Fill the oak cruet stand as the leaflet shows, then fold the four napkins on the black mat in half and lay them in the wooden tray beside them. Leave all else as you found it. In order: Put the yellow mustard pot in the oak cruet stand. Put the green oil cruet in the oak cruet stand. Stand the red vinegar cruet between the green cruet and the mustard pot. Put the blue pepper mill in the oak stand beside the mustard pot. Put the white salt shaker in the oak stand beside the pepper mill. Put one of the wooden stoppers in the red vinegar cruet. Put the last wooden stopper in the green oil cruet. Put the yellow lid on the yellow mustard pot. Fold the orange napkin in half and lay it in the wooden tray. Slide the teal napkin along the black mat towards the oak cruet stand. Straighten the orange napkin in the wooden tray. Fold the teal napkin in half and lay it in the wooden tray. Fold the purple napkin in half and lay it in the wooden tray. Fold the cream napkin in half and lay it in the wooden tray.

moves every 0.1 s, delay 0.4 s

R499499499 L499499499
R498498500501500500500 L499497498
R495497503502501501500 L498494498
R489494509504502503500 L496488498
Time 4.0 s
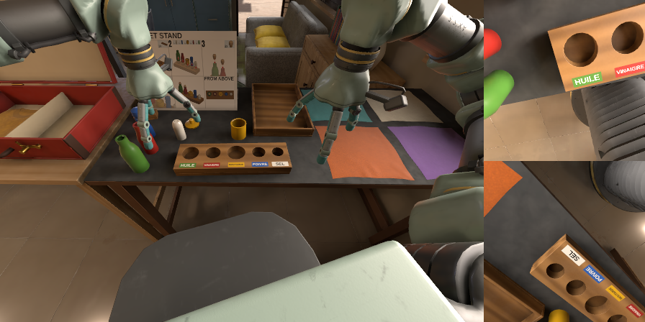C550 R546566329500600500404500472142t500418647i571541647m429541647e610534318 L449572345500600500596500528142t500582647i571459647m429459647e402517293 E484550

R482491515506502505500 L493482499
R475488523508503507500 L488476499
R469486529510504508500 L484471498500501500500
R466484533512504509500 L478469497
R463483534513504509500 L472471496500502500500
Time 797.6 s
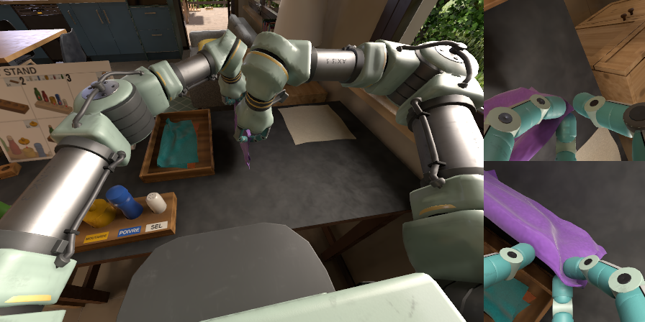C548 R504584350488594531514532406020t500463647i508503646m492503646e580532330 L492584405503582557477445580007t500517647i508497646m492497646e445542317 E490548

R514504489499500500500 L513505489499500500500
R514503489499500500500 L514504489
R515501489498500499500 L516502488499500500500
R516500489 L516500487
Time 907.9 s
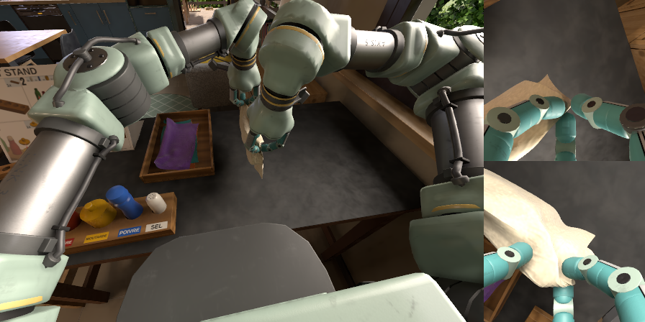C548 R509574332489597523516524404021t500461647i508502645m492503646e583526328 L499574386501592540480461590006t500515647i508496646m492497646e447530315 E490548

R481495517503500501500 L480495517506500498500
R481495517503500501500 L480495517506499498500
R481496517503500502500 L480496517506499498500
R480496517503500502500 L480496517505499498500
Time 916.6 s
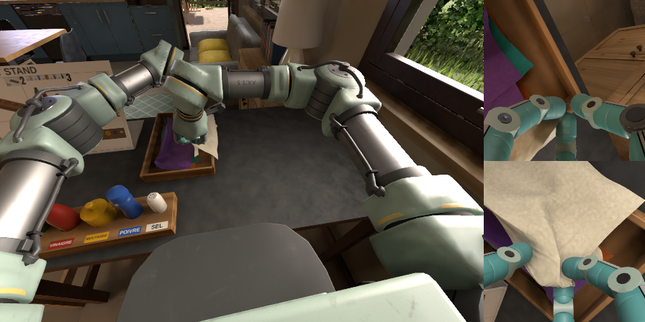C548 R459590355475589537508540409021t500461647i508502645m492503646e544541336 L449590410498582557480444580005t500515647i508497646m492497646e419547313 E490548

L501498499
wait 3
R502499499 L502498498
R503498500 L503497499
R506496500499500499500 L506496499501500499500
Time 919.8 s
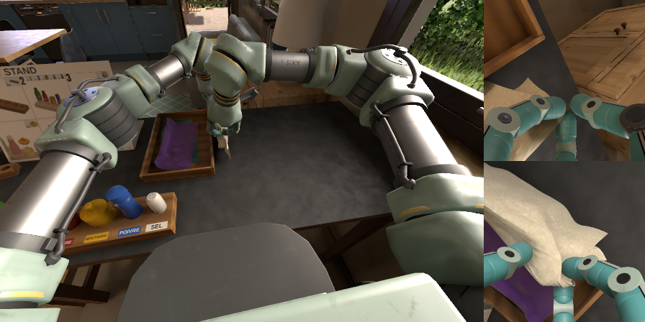C548 R484585359483593533512535407021t500461647i508502645m492503646e564535334 L474584414507580560474443578005t500515647i508497646m492497646e437545316 E490548

R510502499500500499500 L510502498501500499500
R510502499 L509501498501500499500
R507501499500500499500 L507501498
R505500499 L505500498
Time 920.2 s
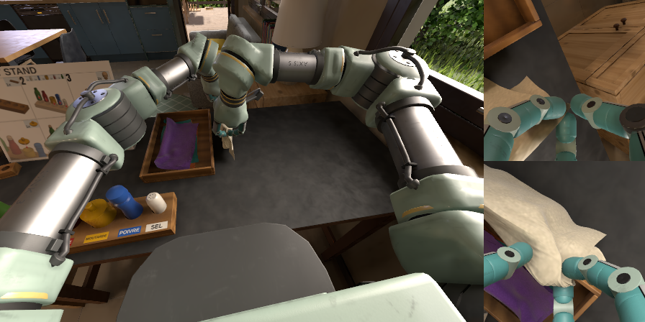C548 R488586359484593532513534407021t500461647i508502645m492503646e567535334 L478585414508580560473444578005t500515647i508497646m492497646e440546317 E490548

hold
hold
hold
hold
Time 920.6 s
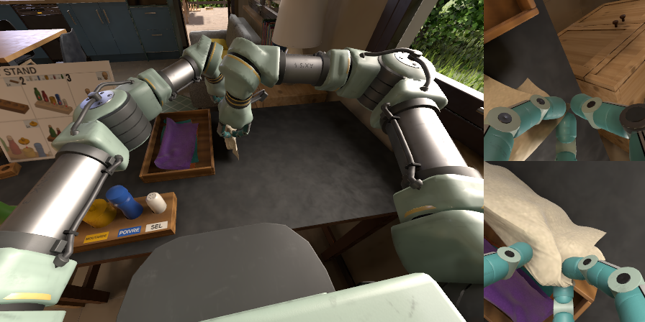C548 R491587359484593532513534407021t500461647i508502645m492503646e569536334 L481586414509579560473444578005t500515647i508497646m492497646e442546317 E490548

hold
hold
L498498497
hold
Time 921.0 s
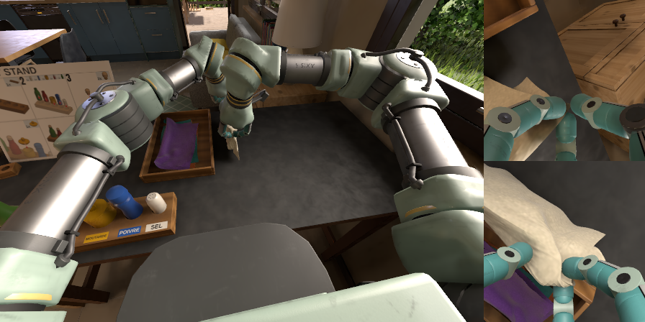C548 R491587359485593532513534407021t500461647i508502645m492503646e570536334 L481586414509579560473444578005t500515647i508497646m492497646e442546317 E490548

hold
R499499499
hold
hold
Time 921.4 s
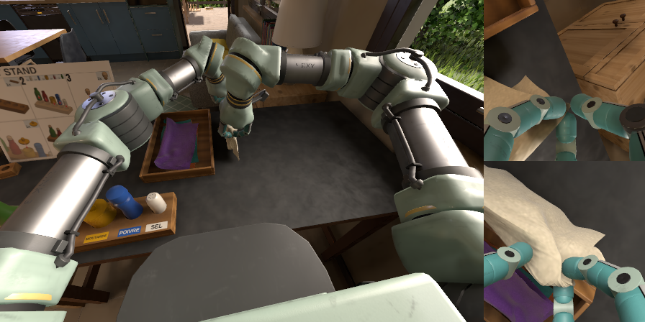C548 R491587359485593532513534407021t500461647i508502645m492503646e570536334 L481586414509579560473444578005t500515647i508497646m492497646e442546317 E490548

hold
hold
hold
hold
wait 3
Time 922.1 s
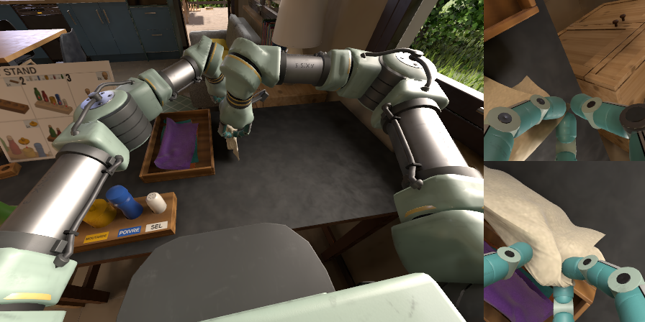C548 R491587359485593532513534407021t500461647i508502645m492503646e570536334 L481586414509579560473444578005t500515647i508497646m492497646e442546317 E490548

hold
hold
hold
hold
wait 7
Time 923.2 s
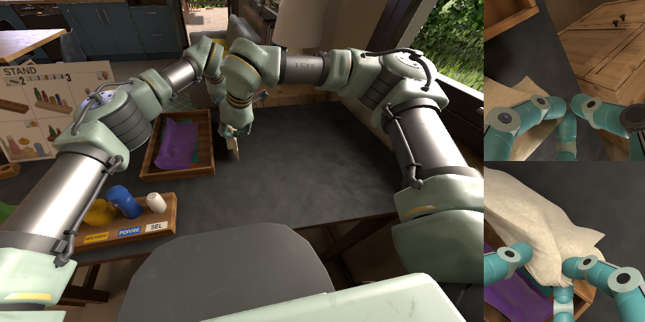C548 R491587359485593532513534407021t500461647i508502645m492503646e570536334 L481586414509579560473444578005t500515647i508497646m492497646e442546317 E490548

hold
hold
hold
hold
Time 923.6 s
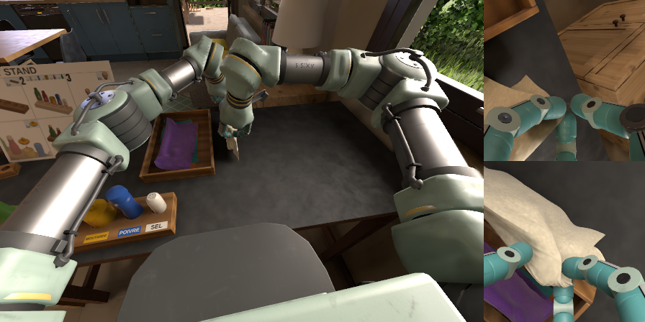C548 R491587359485593532513534407021t500461647i508502645m492503646e570536334 L481586414509579560473444578005t500515647i508497646m492497646e442546317 E490548

hold
R500497498 L499497497
R500495498 L500496497
R501492497 L500492496499500500500
R502489496 L502489495498501500500
R503486495 L503486494
R503484494499499500500 L503483493498501501500
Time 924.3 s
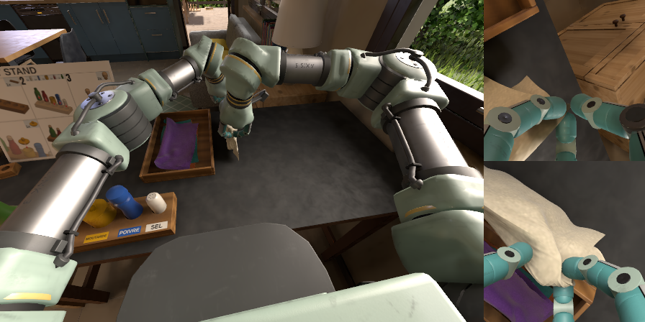C548 R491587359485593532513534407021t500461647i508502645m492503646e570535334 L481586414509579560473444578005t500515647i508497646m492497646e441546317 E490548

R503482494 L503482492497500501500
R503482494 L503482492497500501500
R503481494 L503482492497501501500
R503482493499500499500 L503482492497501501500
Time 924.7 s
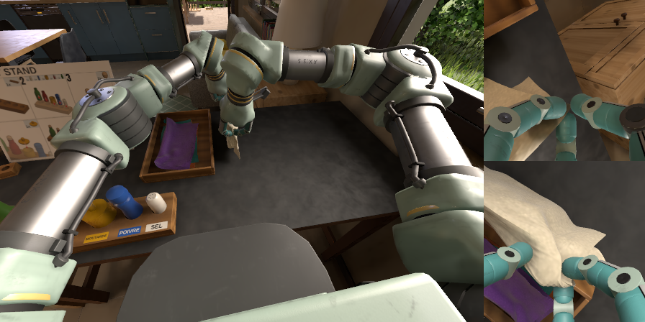C548 R492583358485593532513534407021t500461647i508502645m492503646e571533333 L482583413509580559473445579005t500515647i508497646m492497646e443543317 E490548

R503481492 L503484491496501500500
R504479491498500500500 L503486489495501500500
R505477488498500500500 L504489486494501500500
R505476486497500500500 L506492483493501500500
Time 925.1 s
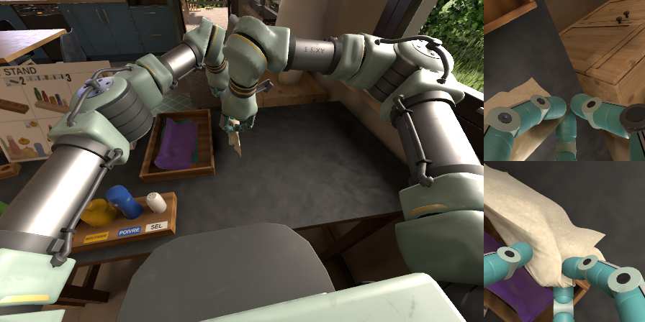C548 R493578357484594531514533407021t500461647i508502645m492503646e572530332 L483578412508582556474447581005t500515647i508497646m492497646e445539316 E490548

R505475484497500500500 L506494480492502500500
R506475484496500500500 L506496479491502500500
R506474483496499500500 L505497479490502500500
R506474483496499500500 L505497479490502500500
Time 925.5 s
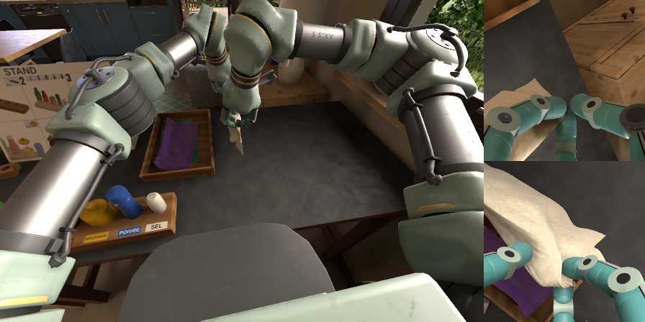C548 R495572354485594529514531406021t500461647i508502645m492503646e573525331 L484574408509586551475452584005t500515647i508497646m492497646e448536316 E490548

R505474483496499500500 L506497478490501500500
R505475483496500500500 L506497477490501500500
R504475484497500500500 L505498476490502500500
R504475485496500500500 L505499475490502499500
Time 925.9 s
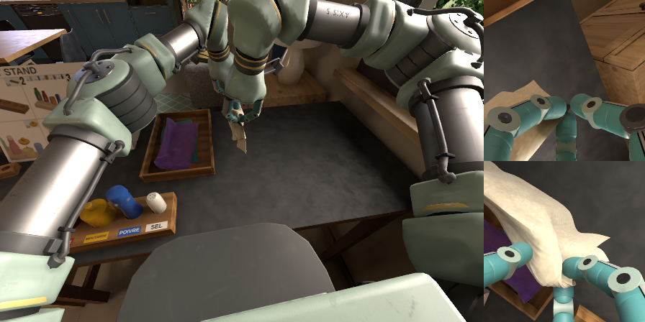C548 R497564349484596525514527405021t500461647i508502645m492503646e574520329 L487573403510590542477461589005t500515647i508497646m492497646e450533315 E490548

R504475486 L505500475490502499500
R504476486496499500500 L505500475491501499500
R503476486496499500500 L504500475491501499500
R503477486 L504500475491501500500
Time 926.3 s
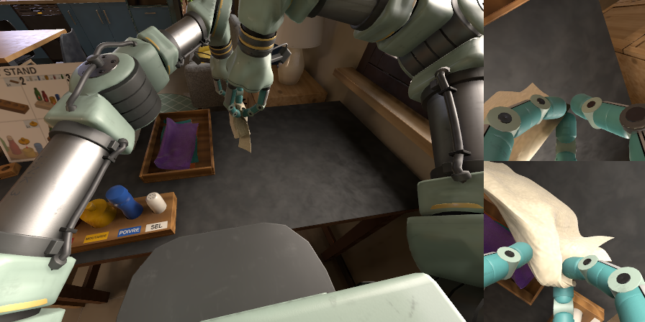C548 R498556344484596521514524404021t500461647i508502645m492503646e575516326 L489573396510594532479471593005t500515647i508497646m492497646e452531315 E490548

R502477488497500500500 L504500475492502499500
R502479489497500500500 L504501476492502499500
R501481491497500500500 L503501478494501499500
R500482493497499500500 L502502479494501499500
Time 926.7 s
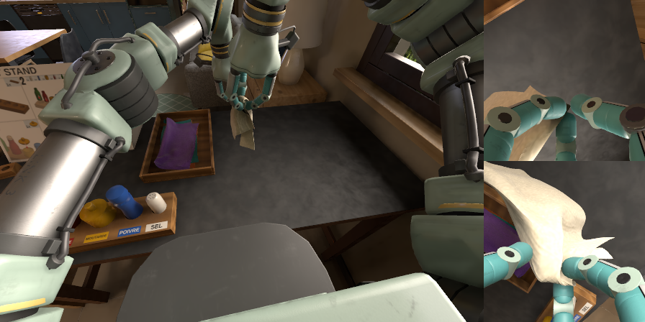C548 R500549340484597517515519403021t500461647i508502645m492503646e576511324 L491573388512597522480481596005t500515647i508497646m492497646e450530315 E490548

R500483495497499500500 L502502480
R500483495 L502502480496501499500
R500484496498500500500 L501501481496500499500
R500486496498500500500 L501501483496500499500
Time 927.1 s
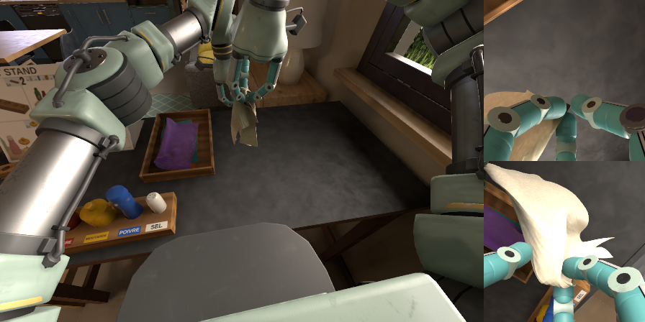C548 R501542337484598514515516403021t500461647i508502645m492503646e576508322 L493574381513598514481489598005t500515647i508497646m492497646e447530315 E490548

R499489497498500501500 L501500487497500500500
R499492497 L500500491
hold
hold
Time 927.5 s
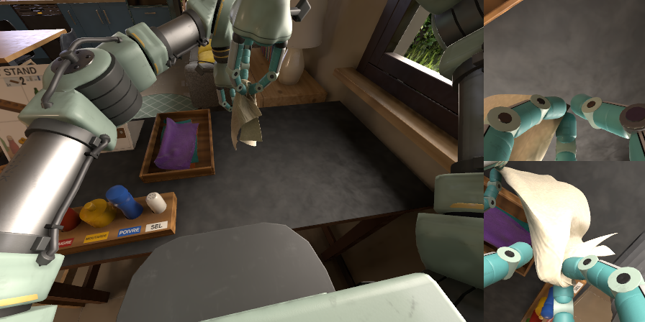C548 R501537336483598511516514402021t500461647i508502645m492503646e575505321 L494575376514599509482494598005t500515647i508497646m492497646e443530315 E490548

hold
hold
hold
hold
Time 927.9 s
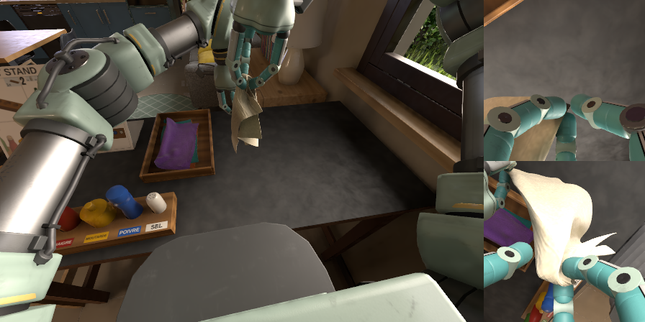C548 R501535335483598510516512402021t500461647i508502645m492503646e575504321 L494575373514599507482496598005t500515647i508497646m492497646e442530315 E490548

hold
R498500498
hold
hold
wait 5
